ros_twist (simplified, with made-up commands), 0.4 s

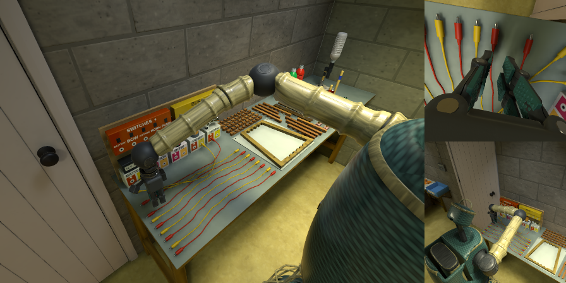R 636 324 63, 0 -2 -100, 100 -6 0, 20. Camera 99 458 762, 63 -46 -63, -59 -81 1

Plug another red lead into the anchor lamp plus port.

twist: {linear: {x: -0.001, y: 0.003, z: -0.031}, angular: {x: 0.00, y: 0.00, z: 0.34}}
gripper: {position: 0.020}
